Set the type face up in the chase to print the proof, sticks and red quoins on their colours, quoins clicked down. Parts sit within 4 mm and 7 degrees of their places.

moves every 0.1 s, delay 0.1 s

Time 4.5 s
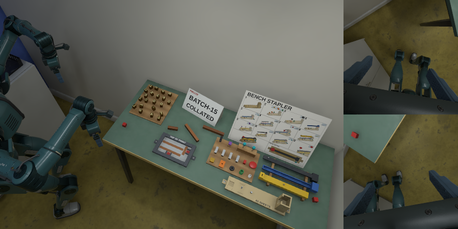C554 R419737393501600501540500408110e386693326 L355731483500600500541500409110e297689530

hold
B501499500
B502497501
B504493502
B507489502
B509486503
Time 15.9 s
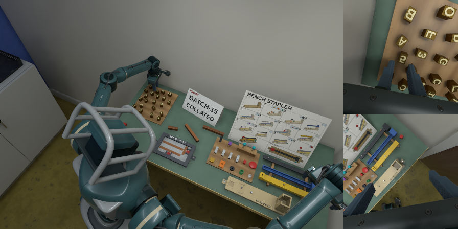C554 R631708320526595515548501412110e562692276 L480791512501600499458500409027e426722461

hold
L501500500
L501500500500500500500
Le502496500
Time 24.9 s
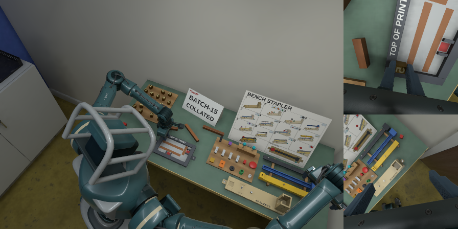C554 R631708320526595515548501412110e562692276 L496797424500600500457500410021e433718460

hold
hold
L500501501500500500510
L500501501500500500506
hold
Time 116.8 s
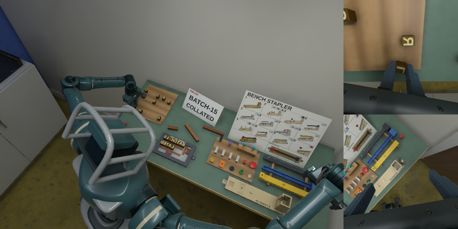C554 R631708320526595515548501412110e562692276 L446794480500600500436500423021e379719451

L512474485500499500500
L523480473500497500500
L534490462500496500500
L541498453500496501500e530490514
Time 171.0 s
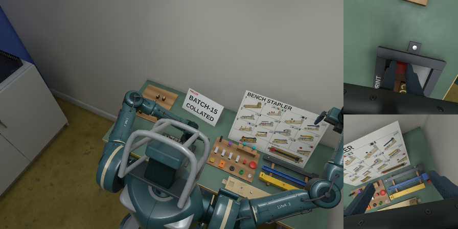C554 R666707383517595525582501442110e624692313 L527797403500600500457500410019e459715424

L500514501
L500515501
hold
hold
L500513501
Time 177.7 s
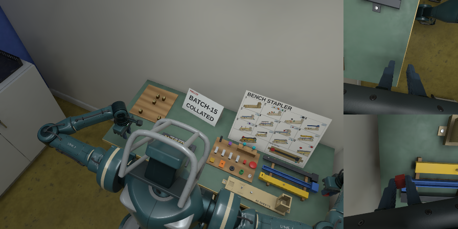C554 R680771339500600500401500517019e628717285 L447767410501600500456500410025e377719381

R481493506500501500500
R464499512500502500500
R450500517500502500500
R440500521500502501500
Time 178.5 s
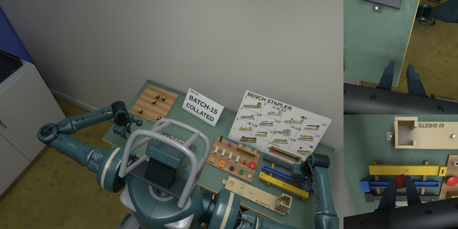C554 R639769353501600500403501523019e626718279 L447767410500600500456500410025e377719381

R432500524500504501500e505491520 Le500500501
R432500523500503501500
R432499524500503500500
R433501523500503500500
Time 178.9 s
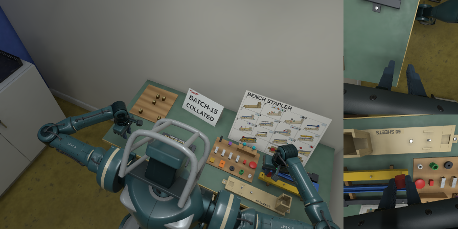C554 R614769361501600500404501527019e628715285 L447767410500600500456500410025e377719381

R433500523500503501500
R433500523500503501500e499485555
R432500524500503501500e493482563
R433500524500503500500e487485567
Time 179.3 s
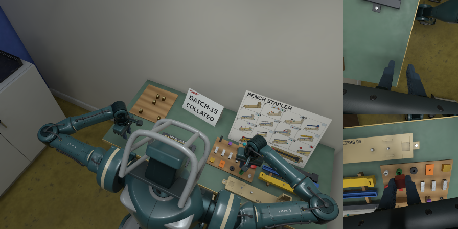C554 R583769372500600500405500532019e628708312 L447767410500600500456500410025e377719381

R433500524500503500500e480487569
R433501524500503500500e472488569
R433500524501503501500e464489566
R433500524501503501500
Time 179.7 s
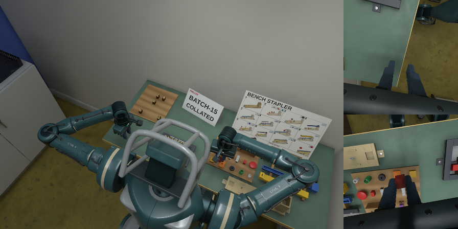C554 R555769381501600500406501535019e617703341 L447767410500600500456500410025e377719381

R433500524500504501500
R433500524500504500500
R433500524501503500500
R433500524501503500500
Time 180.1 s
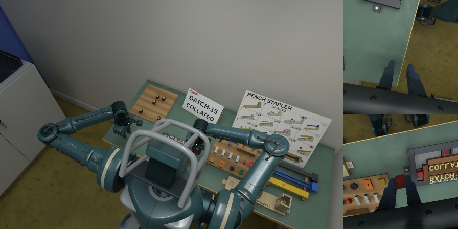C554 R530769390501600500408501540019e601702358 L447767410500600500456500410025e377719381

R435500523501503501500
R442499521
R454500517501502501500
R472507512
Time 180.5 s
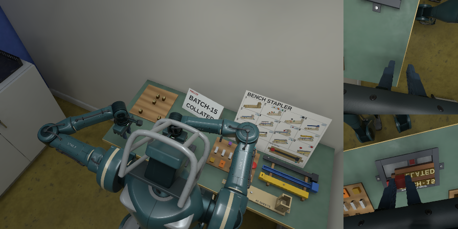C554 R503769399500600500410500543019e573703374 L447767410500600500456500410025e377719381

R486516507
R495530503
R499539501500500500500
R501540501
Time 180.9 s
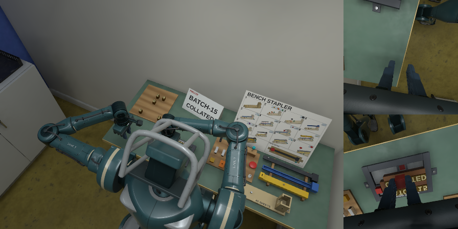C554 R499778400500600500410500544019e569707376 L447767410500600500456500410025e377719381

R501533501
R500520500
R500509500
R500502500
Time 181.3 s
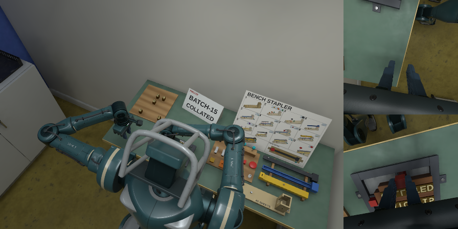C554 R499789400500600500410500544019e568714377 L447767410501600500456500410025e377719381

hold
hold
hold
R499502501
R498504502
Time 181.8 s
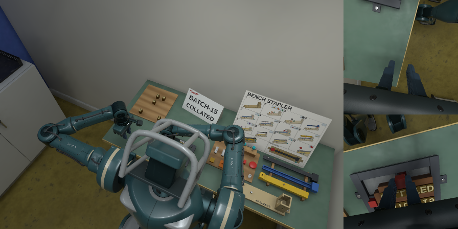C554 R499790400500600500410500544019e568714377 L447767410501600500456500410025e377719381

R498506502
R499507501
R501506501
R501504501
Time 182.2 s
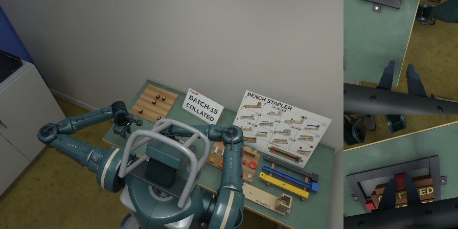C554 R499792401500600500410500544019e567716377 L447767410501600500456500410025e377719381

R501504501
R500505500
R500507500
R500508500
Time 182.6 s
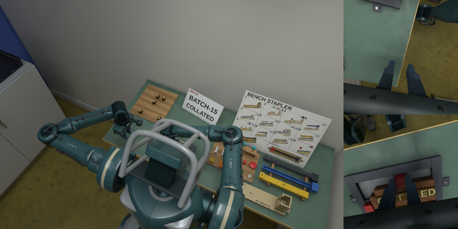C554 R499794401500600500410500544019e567717377 L447767410501600500456500410025e377719381

R500508500
R500508500
R500510501
R500512501
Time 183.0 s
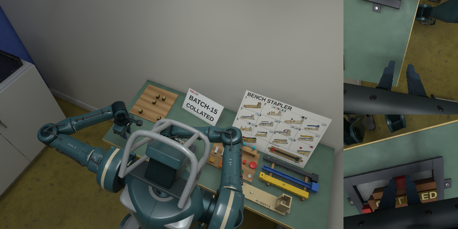C554 R499796401500600500410500544019e566718378 L447767410500600500456500410025e377719381

R501513501
R501514501
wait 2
R501512501
R501510501
R501506501
R500502501
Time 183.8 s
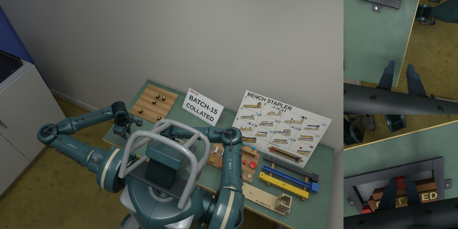C554 R499796401500600500410500544019e566718378 L447767410500600500456500410025e377719381

R500500501e499496500
R500498501
hold
hold
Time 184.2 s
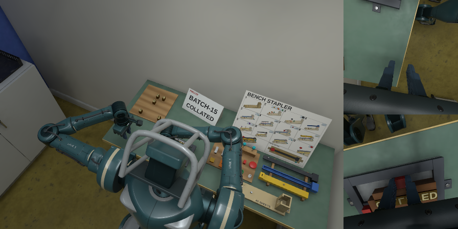C554 R499796401500600500410500544019e566717378 L447767410500600500456500410025e377719381

R500500500
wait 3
R500500500500500500510
R500500500500500500506
hold
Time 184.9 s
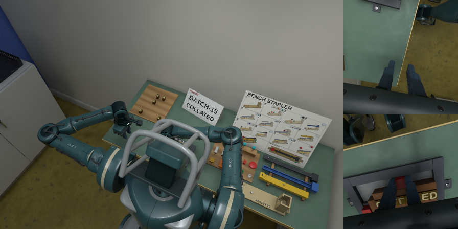C554 R499796401499600501410499544027e566717377 L447767410500600500456500410025e377719381

hold
R500497500
R501490500
R503480502
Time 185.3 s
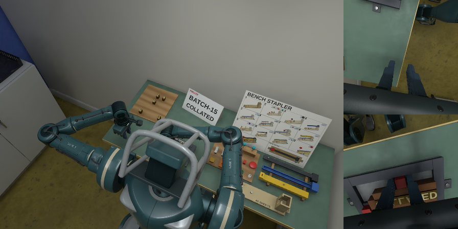C554 R499795401500600501410499544025e567716377 L447767410500600500456500410025e377719381

R508468507
R516459513500500500540
R526453520499500500540
R529453521499500500540
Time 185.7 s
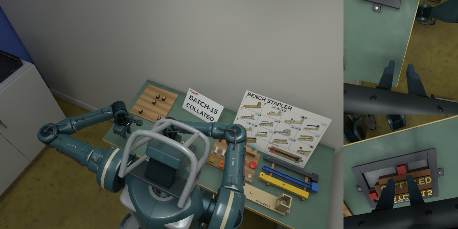C554 R503781405500600501410499544031e572708375 L447767410501600500456500410025e377719381

R523455517500500500540
R514460511500500499540
R506472504500500499540
R502484501500500500540
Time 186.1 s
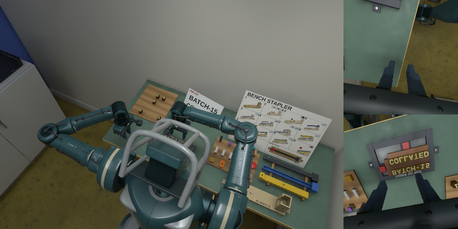C554 R512763411500600500410500544067e576701373 L447767410501600500456500410025e377719381

R500494500500500500539
hold
hold
hold
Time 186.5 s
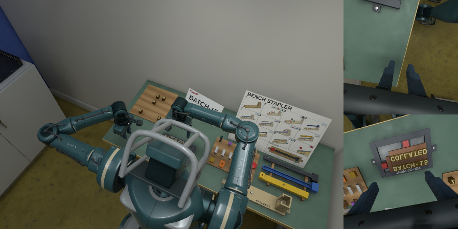C554 R512760411500600500410500544103e576700372 L447767410501600500456500410025e377719381

hold
hold
hold
hold
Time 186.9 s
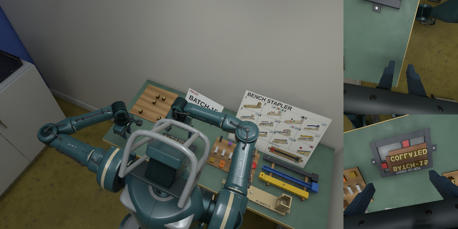C554 R512761411500600501410500544110e576700372 L447767410501600500456500410025e377719381

hold
hold
hold
hold
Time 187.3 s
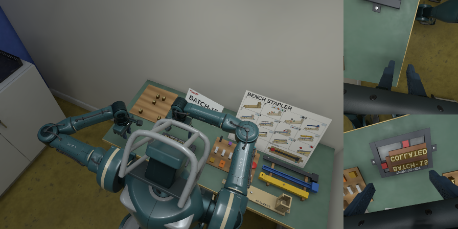C554 R512761411500600500410500544110e576700372 L447767410500600500456500410025e377719381

hold
hold
hold
hold
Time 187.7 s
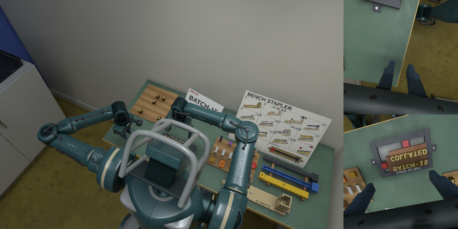C554 R512761411500600500410500544110e576700372 L447767410500600500456500410025e377719381

done
